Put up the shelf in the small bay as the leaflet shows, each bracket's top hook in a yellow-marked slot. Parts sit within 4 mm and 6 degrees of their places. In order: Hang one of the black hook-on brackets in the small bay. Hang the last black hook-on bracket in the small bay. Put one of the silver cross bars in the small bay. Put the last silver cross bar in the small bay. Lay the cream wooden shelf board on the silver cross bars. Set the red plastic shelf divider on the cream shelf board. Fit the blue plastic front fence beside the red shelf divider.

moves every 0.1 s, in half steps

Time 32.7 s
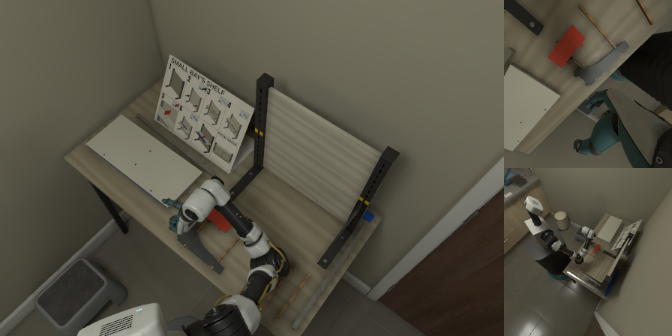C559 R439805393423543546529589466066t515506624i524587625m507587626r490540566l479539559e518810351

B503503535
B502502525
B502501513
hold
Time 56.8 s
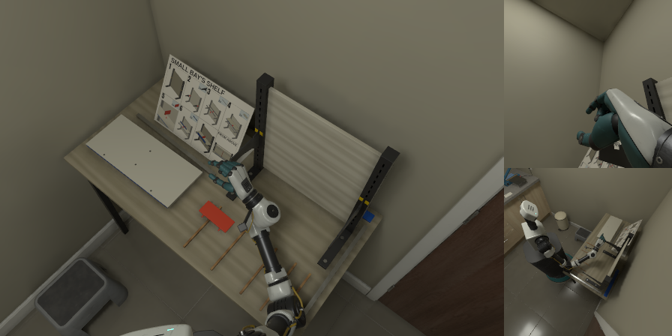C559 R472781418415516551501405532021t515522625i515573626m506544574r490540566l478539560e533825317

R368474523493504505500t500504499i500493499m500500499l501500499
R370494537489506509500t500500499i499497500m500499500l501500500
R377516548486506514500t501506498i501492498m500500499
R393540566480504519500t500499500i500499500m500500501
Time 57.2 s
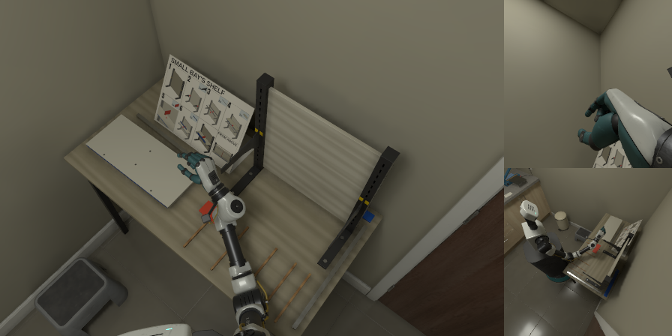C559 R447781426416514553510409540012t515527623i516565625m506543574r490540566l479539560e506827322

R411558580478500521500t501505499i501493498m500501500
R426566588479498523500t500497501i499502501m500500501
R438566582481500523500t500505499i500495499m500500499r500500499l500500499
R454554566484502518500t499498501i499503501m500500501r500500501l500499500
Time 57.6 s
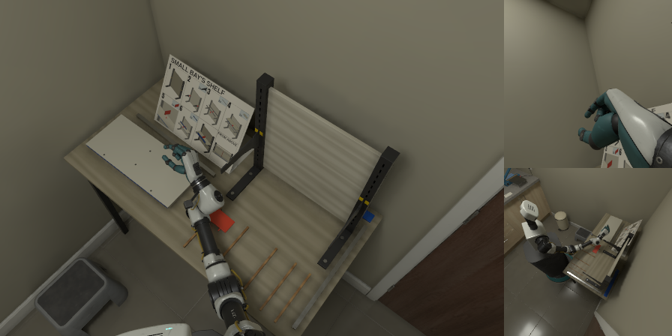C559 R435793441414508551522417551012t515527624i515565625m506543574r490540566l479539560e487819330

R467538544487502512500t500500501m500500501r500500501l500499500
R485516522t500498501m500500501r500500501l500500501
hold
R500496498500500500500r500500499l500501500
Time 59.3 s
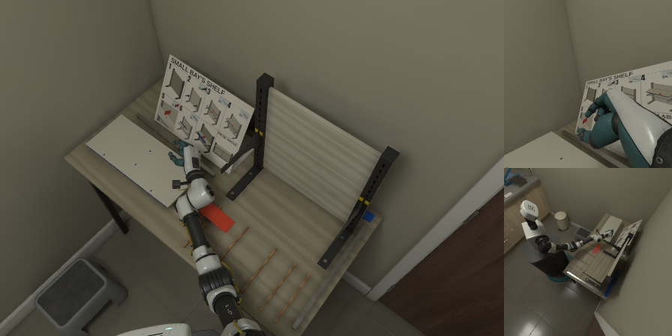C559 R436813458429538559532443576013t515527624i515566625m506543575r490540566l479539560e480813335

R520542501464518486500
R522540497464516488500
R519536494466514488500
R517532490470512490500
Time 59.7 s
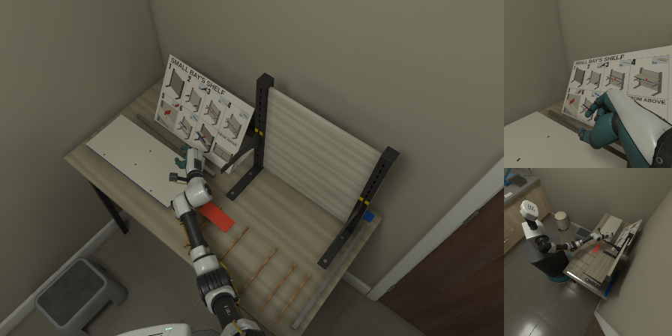C559 R441823458440560554537462584013t515527624i515566625m506543575r490540566l479539560e479813334

R515526488475510491500
R511518489481508494500
R507510491487506496500
R503504494
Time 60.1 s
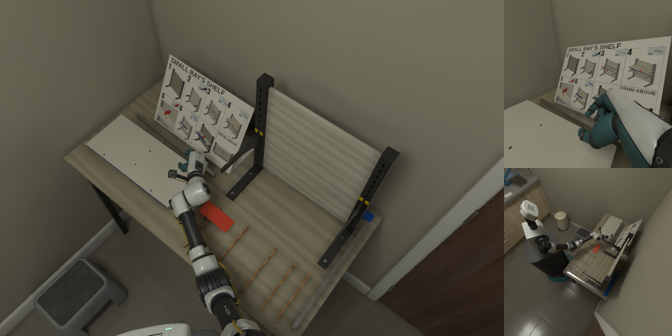C559 R443828456445568549541471587013t515527624i515566625m506543575r490540566l479539560e478813334

R500498496498500498500
hold
hold
R500496496
R503496496500502500500
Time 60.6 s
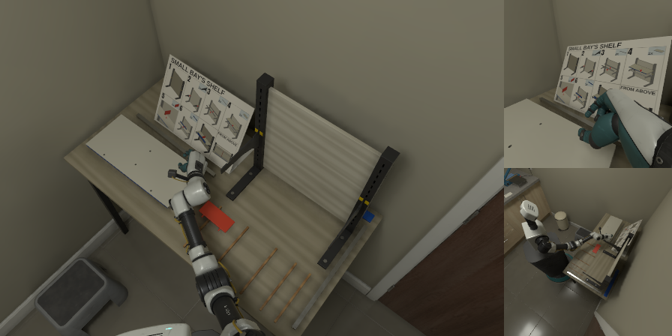C559 R443828456445568548540471587013t515527624i515566625m506543575r490540566l479539560e478813334

R523502493496508500500
R551508492492514499500
R585518487488522498500
R603520485486528498500
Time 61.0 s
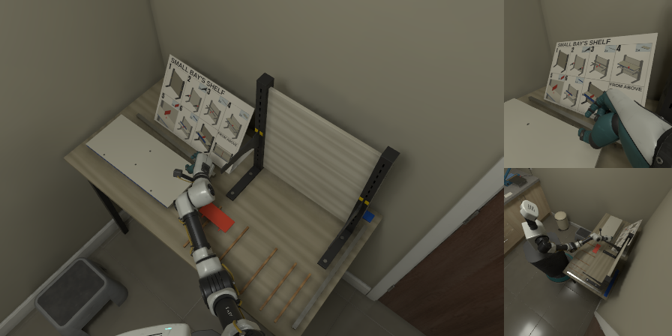C559 R453830455450571549548475584013t515527624i515566625m506543575r490540566l479539560e482816333

R601528485484528498500
R584528492484522498500
R548538496490512497500
R518544498
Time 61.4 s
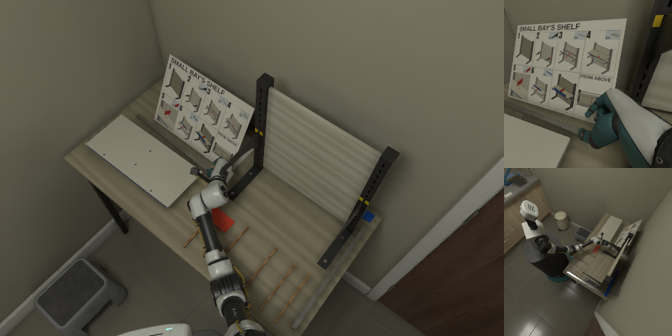C559 R470837453458576549560483578013t515527624i515566625m506543575r490540566l479539560e489818332

R502534498
R500512498
hold
hold
hold
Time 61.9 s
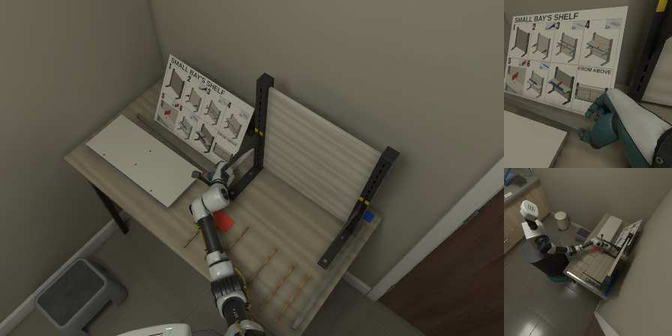C559 R470842453459577549560482578013t515527624i515566625m506543575r490540566l479539560e489819331

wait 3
R500506500
R498518498
R500522498
R498520496
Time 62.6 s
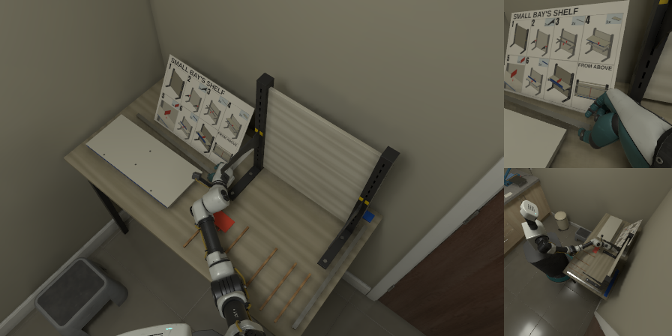C559 R470845454459577549560483578013t515527624i515566625m506543575r490540566l479539560e489819331

R500514498500502500500
R500514498
R498508498
R498506498
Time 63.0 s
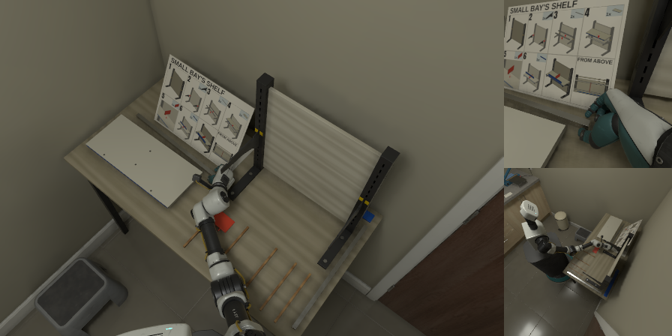C559 R470848454459577549560483578013t515527624i515566625m506543575r490540566l479539560e489819331

hold
hold
hold
Rt499504500i500495500
hold
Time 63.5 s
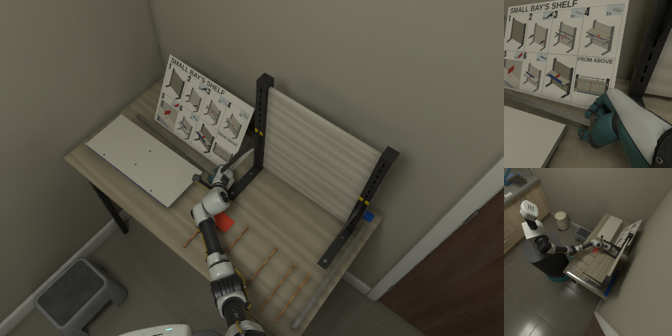C559 R470849454459577549560483578010t516529624i515564625m506543575r490540566l479539560e489819332

Rt499504500
Rt499504500i501495500
Rt498504500i500495500
Rt498499500i500495500
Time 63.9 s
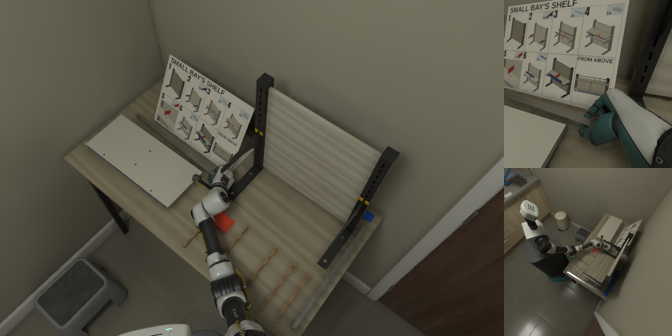C559 R470849454459577549560483578004t517532625i516560626m506543575r490540566l479539560e489819332

Rt499503499i501496499m500500499
Rt499510497i502490496m500500497r500500498l500500498
Rt500516495i503485494r500500497
Rt500517494i503485494m500500497l501500497
Rt500518494i503485494m500500497r500500497
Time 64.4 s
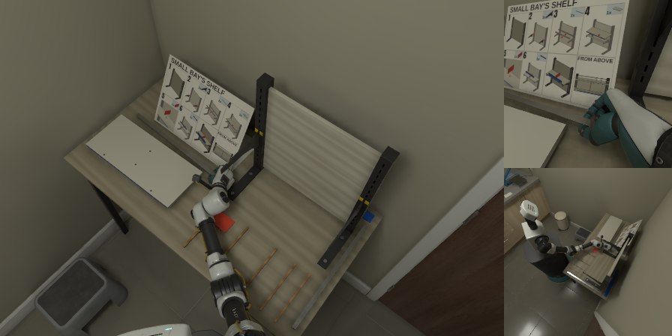C559 R470849454459577549561483578003t517533624i516558625m506543572r490540564l478539558e489819332

Ri502484494m500500497r500500497l501501498
Rt499516495m500500497l501500498
Rm500500497r500500497l500500498
Rt499514496i502486495m500500497l500500498
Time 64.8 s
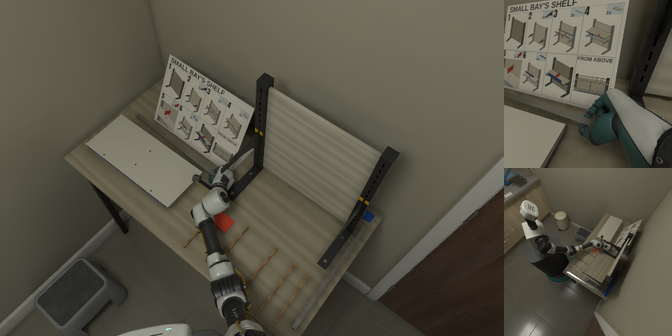C559 R470849454459577549561483578002t517534624i516558625m506544568r490540560l479540555e489819332

R500494498t500516495i503484494m500500497r500501497l500500498
R500474496500498498500m500500497l500501498
R503454494t500514496i502486495m500500497r500501498l500501498
R520448481500498500500t500512496i501488495m500501498
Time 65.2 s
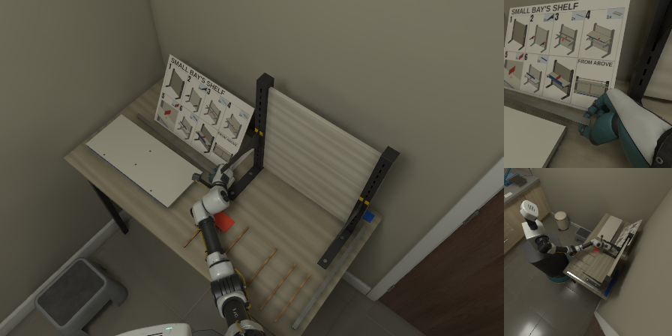C559 R470845453459577548560483578002t517534624i517558626m507544564r490541558l479541552e489819331

R542460466500498500500t499510496i500489496m500501498r499501499l500501498
R559476456t500512496i501488496
R565486454500496500500t501514495i502486495r500501499
R566496451t501516495i502485495r500502499
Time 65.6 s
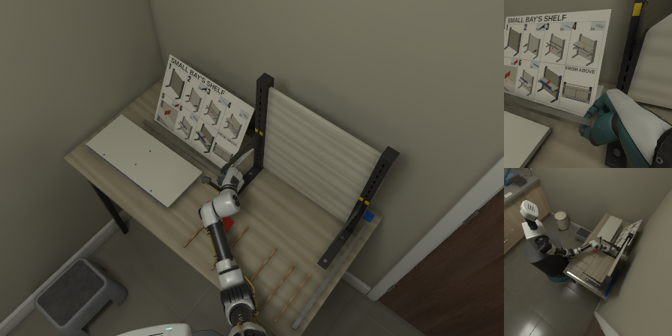C559 R481841446458577548559483579003t516533624i516558625m507545563r490542556l478542551e498825325

R564496452t502517494i503484494
R566496451500498500500
R568496451
R568496451
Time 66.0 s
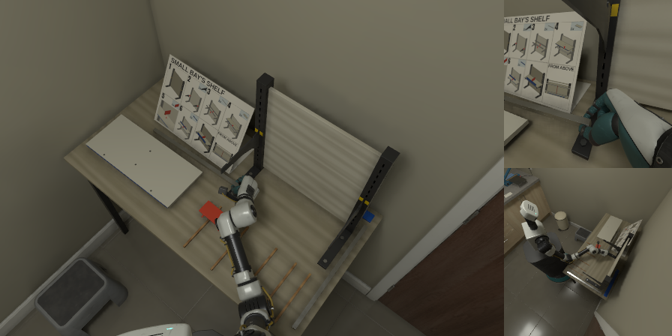C559 R493841438458577547558483580003t517534624i516558625m507545563r490543556l478542551e512830317

R568496451500498500500
R566496451
R566496451
R566496451500498500500
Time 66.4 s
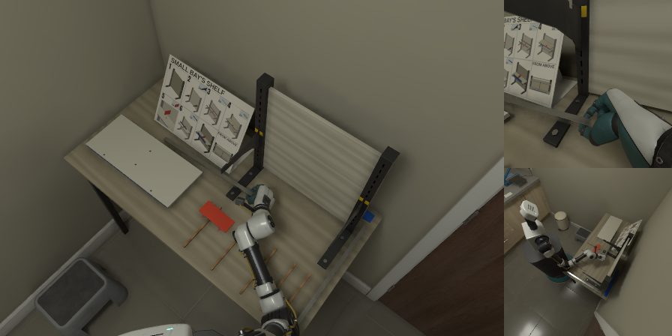C559 R508841427457577547557483580003t517534624i517558625m507545563r490543556l478542551e531830308

R566494451
R566496451
R561496454500498500500
R554502461
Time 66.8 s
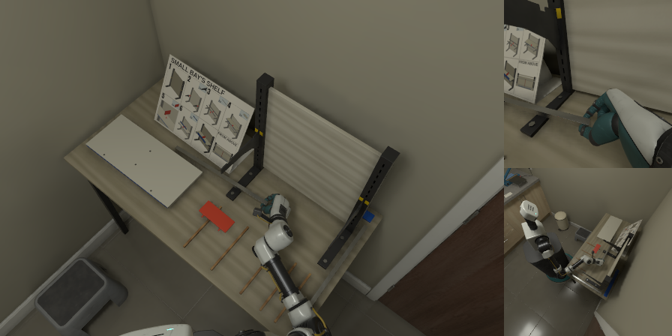C559 R520841419457577546556483581003t517534624i517558625m507545563r490543556l478542551e553821299

R540506469
R526514479
R511518491t501512496i501488495
R501514496t500504499i500496499
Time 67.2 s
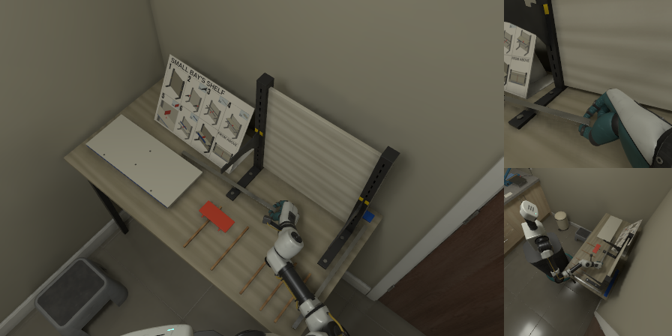C559 R528844413456577546556483581003t517534624i516558625m507545563r490543556l478542551e562815295

Rt500499500i500501500
Rt500497500i501503500
Rt500495500i500505500
Rt499492500i499509500m500499505r500498504l500499503
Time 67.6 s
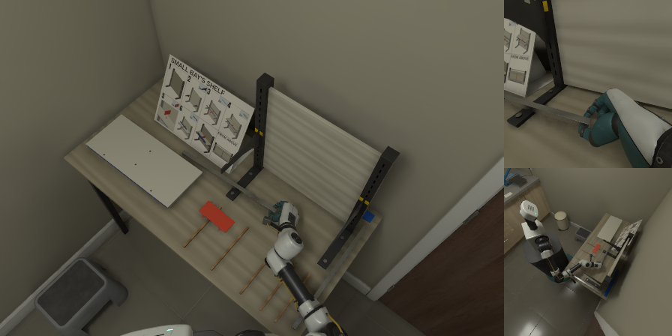C559 R528845413457577546556483581007t517531624i516562625m507545563r490543556l478542551e561815294

Rt499495500i499507500m500499504r500499503
Ri499504500m500499508r500498507l501498506
R500496500t499500500r500500504l500499503
R500488500i500499500m500500506r500500504
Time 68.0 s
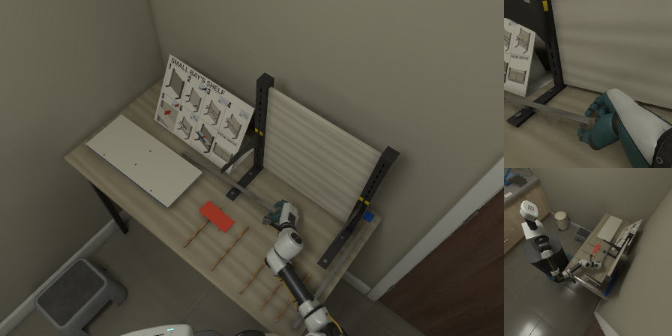C559 R528845413457577546556483581015t516526624i515569626m507543570r490541562l478540556e561815294

R500480500i500499500m500500502r500500502l500500502
R498470498m500500502r500500502
R498462498m500500502r500500502
R498454498r500500502l501500502
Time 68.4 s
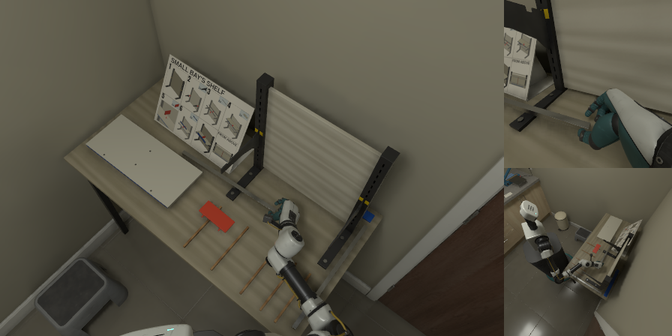C559 R528840413457577546556483581015t515526624i515568626m507543573r490541564l478540558e564812296

R498456498r500499501
R498470498r500499501
hold
hold
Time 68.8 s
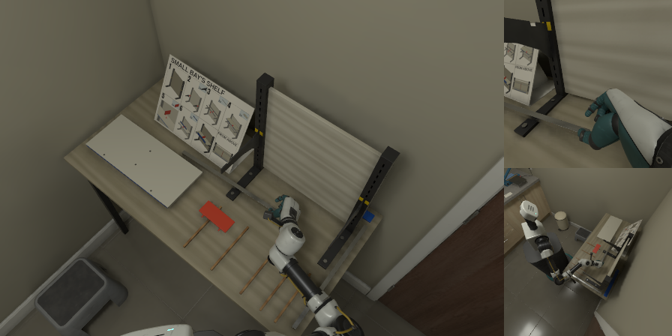C559 R528834413457578546556483581015t515526624i515568626m507543574r490540566l479539559e569806297

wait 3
Rt499496501i500506501m499500504
Rt499485502i500517502m499504521
Rt499472501i503528500m497525542
Rt500468498i506530498m499549546
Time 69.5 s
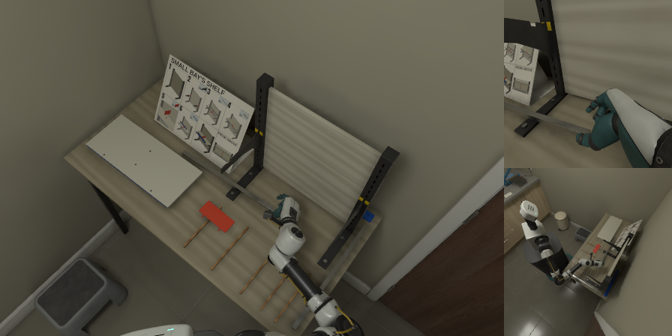C559 R528835413457577546556483581038t514512626i516584628m505547596r490540566l479539559e569806297

Rt501475497i508521497m498558529
Ri506511498m503538509
Rm502520500
hold
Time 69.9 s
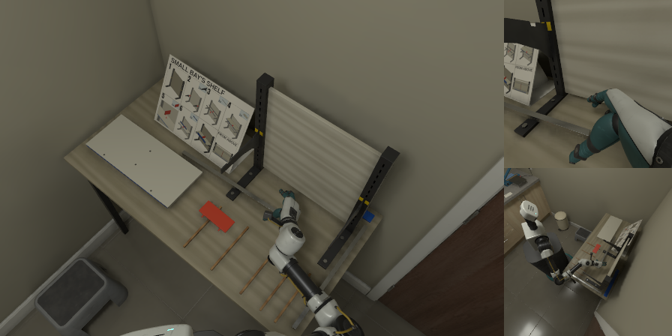C559 R528835413457577546556483581096t515488623i523604625m506602625r490540566l479539559e569806297

R498494500t500505502i500494501m501493500
R494490513501500496500t500516502i500488501m500489500
R485486526501500492500i500490500m500489500
R478486535499500488500t500511500m500488500
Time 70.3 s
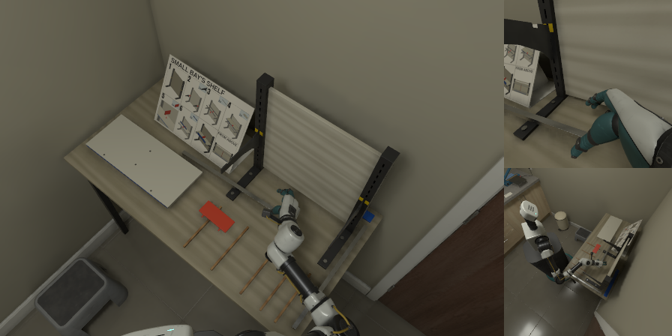C559 R527833416459578546555481581080t515499625i523592627m506595626r490540566l479539559e564811299

R476486537498500486500i500494499m500488500
R475488539496502486500i500490500m500488500
R472488538496502486500t500501498i500489500m500488500
R470488538496502486500t500508500i500489500m500488500
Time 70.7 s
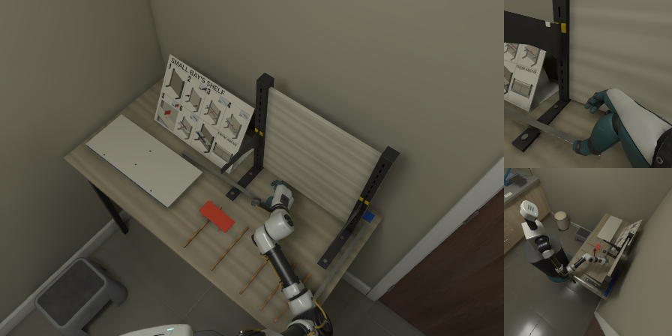C559 R522832424466583545554478581063t515504625i523583626m506580626r490540566l479539559e548821308

R468490536496502484500t500511500i500489500m500487500
R466492533496504484500t500511500i500488500m500494500
R464492531496504482500t500510500i500494500m500494500
R461496525498504482500t500511500i500494500
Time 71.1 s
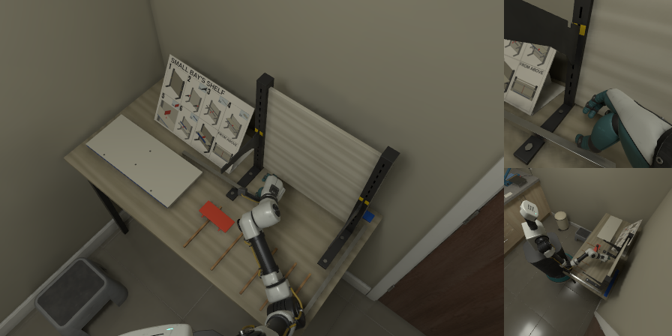C559 R516831431476587542553475581038t515516625i523570626m506569626r490540566l479539559e530826317

R456496522500506482500t500511500
R454500518500508482500t500503499i500495499m500497499
R453500514501508480500t500504500i500499500m500500499
R451502510501508480500m500501500
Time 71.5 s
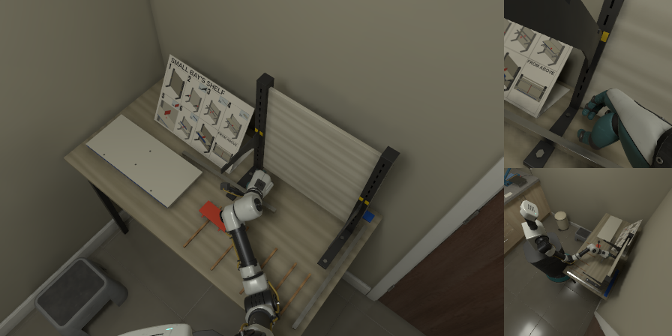C559 R509831435488590542553470579026t516525624i523566625m506566625r490540566l479539559e513827322

R451502508502508482500
R451500508500508482500
R453500508500508482500
R453498508500508482500
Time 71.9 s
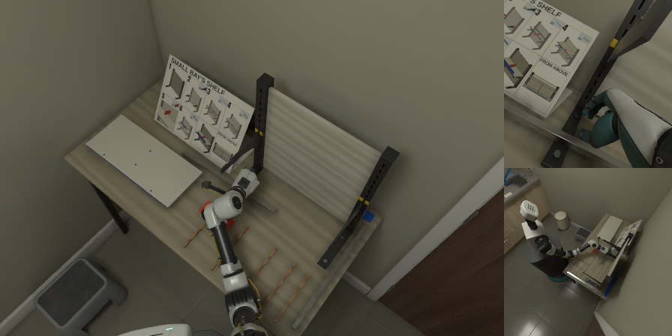C559 R499832438504590543553462576025t516527625i523567626m506567625r490540566l479539559e498826324

R451496508498508482500
R451492510496508484500
R453488514494508485500
R458484517490508487500
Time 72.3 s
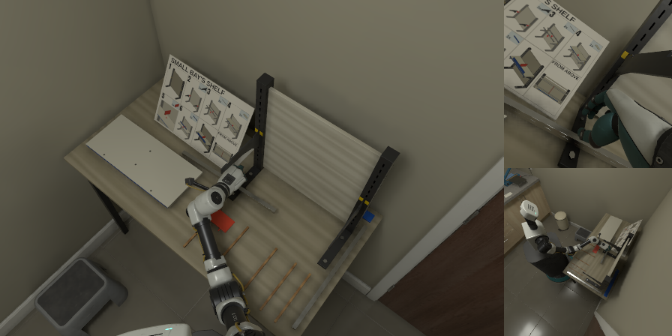C559 R490832440517590539552458574025t516527625i523567626m506567625r490540566l479539559e487821328

R460480521489508489500
R471478526485508492500
R481482529483506494500
R492502517488504498500
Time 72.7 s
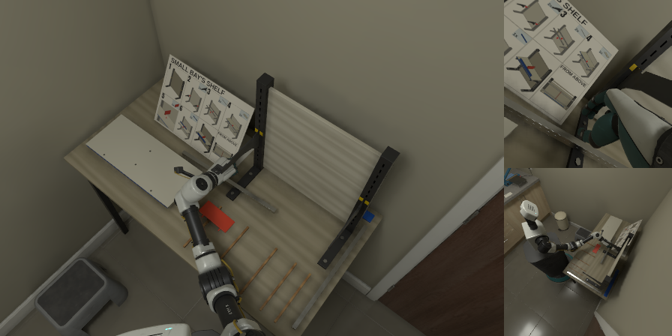C559 R484829445524592529554462575025t516527625i523567626m506567625r490540566l479539559e480811337

R497528504
R500542496
R500538496
R500524498
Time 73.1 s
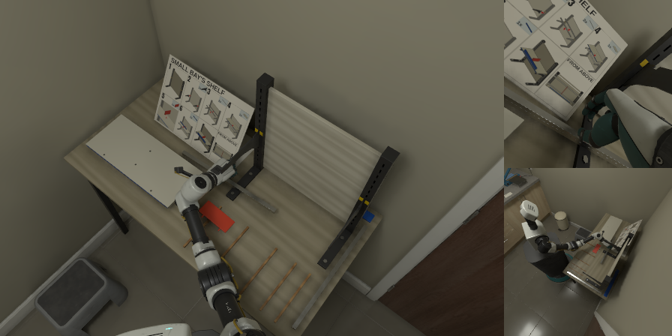C559 R484836446525593527554464576025t516527625i523567626m506567625r490540566l479539559e480810337

hold
hold
hold
R498508496
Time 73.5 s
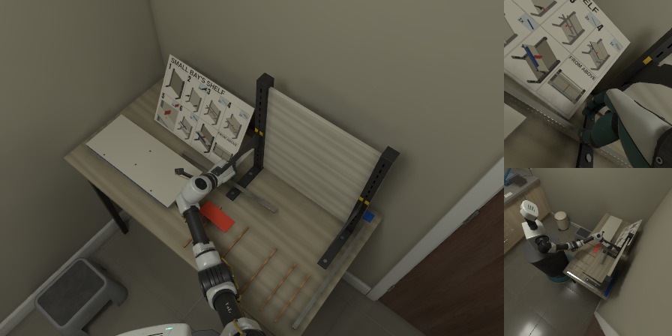C559 R484837446525593527554464576025t516527625i523567626m506567625r490540566l479539559e480810337

R498520496
R497524494
R500518496
R500516496
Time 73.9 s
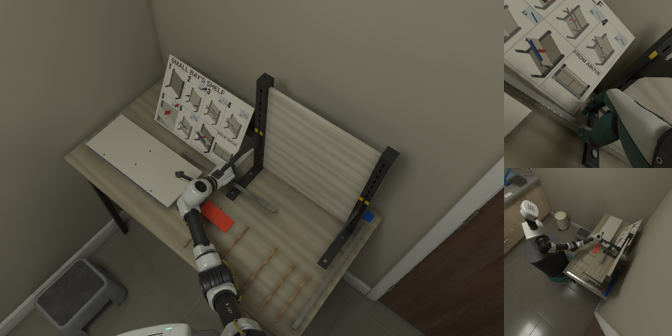C559 R484842446525593527554464576025t516527625i523567626m506567625r490540566l479539559e480811336

R500514496
R500510496
R500506498500500498500
R500500498
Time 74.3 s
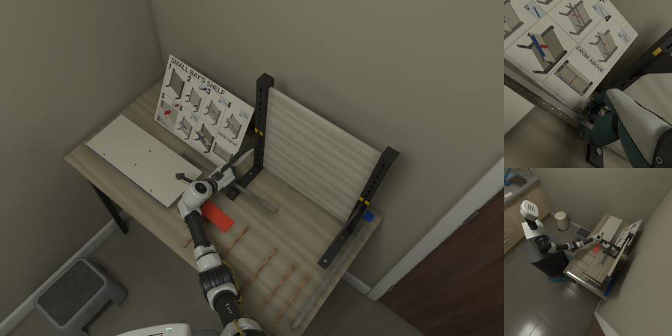C559 R484845446525593527554464576025t516527625i523567626m506567625r490540566l479539559e480811336

hold
hold
Rt499506500i500494500m500495500
hold
Rt500506500i500493500m500494500
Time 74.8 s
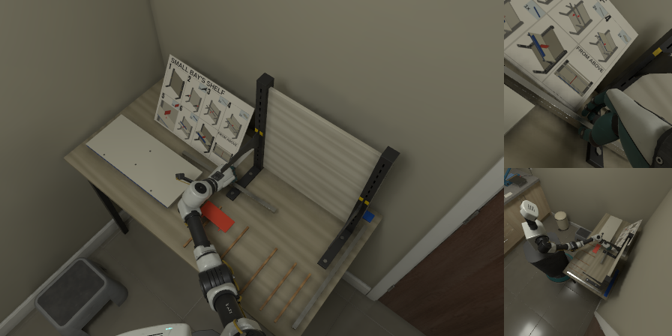C559 R484845446525593527554464576018t515530625i524563626m506564626r490540566l479539559e480811336

Rt500501500i500493500m500494500
Ri500493500m500495500
Rt500504499i500497499m500499499
Rt501512497i499496498m500498498r500500499
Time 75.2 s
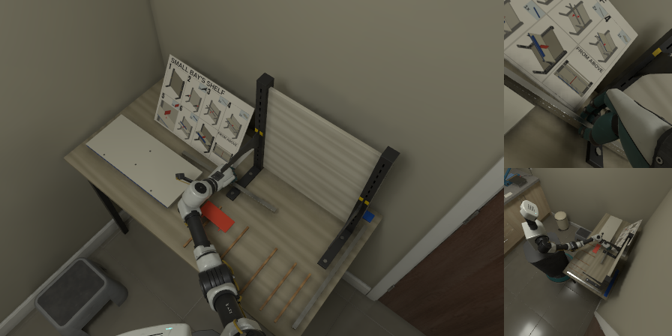C559 R484845446525593527554463576014t515530625i524558627m506559626r490540566l479539559e480811336

Rt502519494i499494497m500496497r500500497l500500497
Rt502521493i498491497m500493497
Rt502519494r500500497
Ri498489496m499492497r500500497l501501498
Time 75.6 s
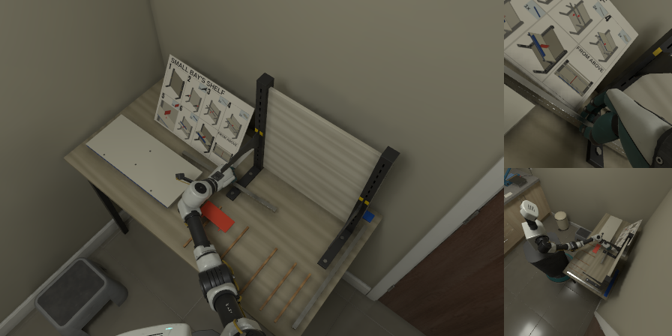C559 R484845446525593527554464576011t515534624i524560626m507560625r490540563l479540556e480811336

Rl501501498
R500494498r500500497l501501498
R500488498r500500497l500500498
R500480496
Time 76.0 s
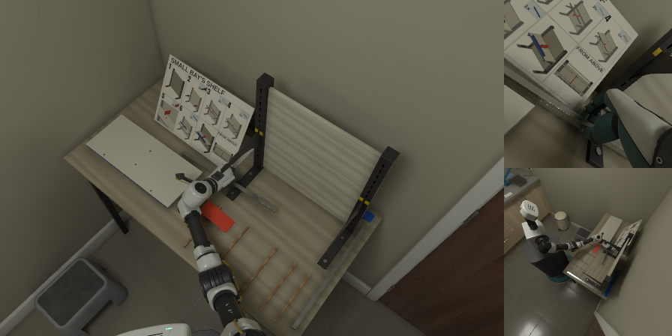C559 R484845446525593527554464576011t515533625i524559626m506559625r490540560l479541554e480811336

R498466496r500501497l500500498
R498456496
R498446498
R500448498t502519493i498491497r499501499l500501499
